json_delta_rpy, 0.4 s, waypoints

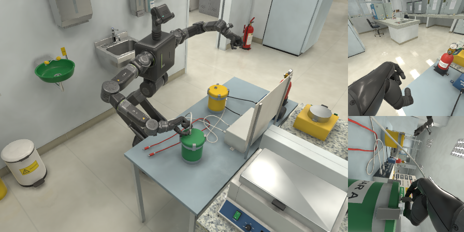R 496 -465 193, 92 11 -38, 1 95 31, 1, tips 11 36 105, 19 57 108, 6 46 62, -10 44 57, -22 42 51. L 470 404 300, 43 -30 -85, -58 -82 0, 15, tips 17 -26 107, 17 -68 107, 6 -43 74, -10 -40 66, -21 -39 59. Base. Camera 871 -1375 1126, -36 68 -64, 88 47 0

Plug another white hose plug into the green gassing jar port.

{"right": {"position": {"x": 0.1, "y": -2.2, "z": -11.9}, "rotation": {"roll": 5.3, "pitch": 0.9, "yaw": 0.1}, "grip": 0.00, "thumb": {"thumb_x": 8.8, "thumb_y": 21.0, "thumb_z": -12.5}, "index": {"index_x": 3.5, "index_y": -20.0, "index_z": -14.0}, "middle": {"middle_x": 0.0, "middle_y": 0.0, "middle_z": 0.1}, "ring": {"ring_x": -0.6, "ring_y": -0.4, "ring_z": -1.1}, "little": {"little_x": -0.3, "little_y": 0.0, "little_z": 0.0}}, "left": {"position": {"x": 0.6, "y": -0.6, "z": 0.1}, "rotation": {"roll": 0.1, "pitch": 0.1, "yaw": 0.0}, "thumb": {"thumb_x": -0.7, "thumb_y": 0.7, "thumb_z": 0.3}, "index": {"index_x": 0.1, "index_y": -0.2, "index_z": 0.1}, "middle": {"middle_x": 0.0, "middle_y": -0.1, "middle_z": -0.2}, "ring": {"ring_x": -0.1, "ring_y": -0.2, "ring_z": -0.5}, "little": {"little_x": 0.1, "little_y": -0.6, "little_z": -0.2}}, "base": {"forward": -0.1, "left": 0.2, "turn_left": 0.0}}
